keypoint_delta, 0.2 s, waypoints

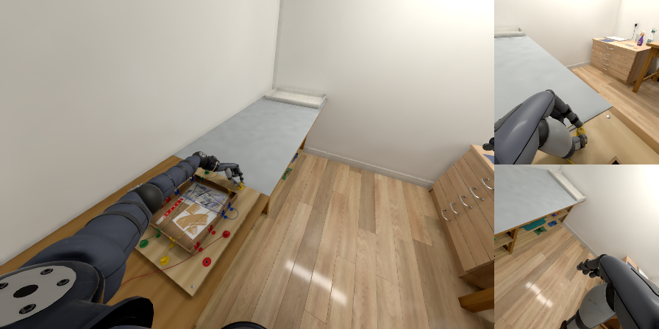R 430 164 195, 0 100 0, 34 0 94, 96, tips 15 -12 123, 21 106 124, 4 106 125, -13 107 122, -28 104 102. L -36 590 567, 49 77 -40, -71 9 -70, 4, tips 14 -31 125, 16 -57 126, 7 -45 63, -10 -43 56, -22 -42 51. Base. Head 20 40. Camera 1444, 0 64 77, 100 0 0

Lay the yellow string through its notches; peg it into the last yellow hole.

R500500500 L501505500503500503497501497t502486496i503514495m500501501r500500500l501500500 B500500500
